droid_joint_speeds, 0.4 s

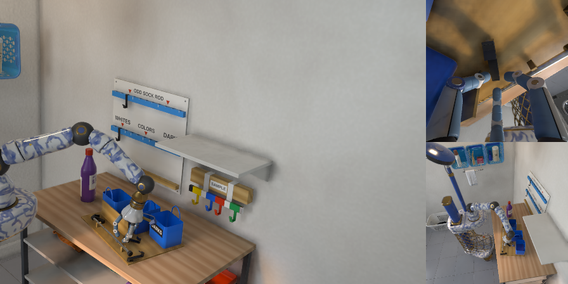R joints 25 66 -39 73 38 72 110, 405 -356 834, -19 23 -95, -98 -4 19, 30, tips 0 -22 146, 20 12 147, -20 12 147. Torso joints 567. Base. Camera -629 -1523 1759, 77 57 -30, 62 -78 11

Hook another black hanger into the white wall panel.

[0.00, 0.01, 0.01, 0.02, 0.01, -0.03, 0.00, 0.79, 0.000, 0.000, 0.000, 0.000, 0.000, 0.000, 0.000, 0.000, 0.000, 0.000, 0.000, 0.000, 0.000]
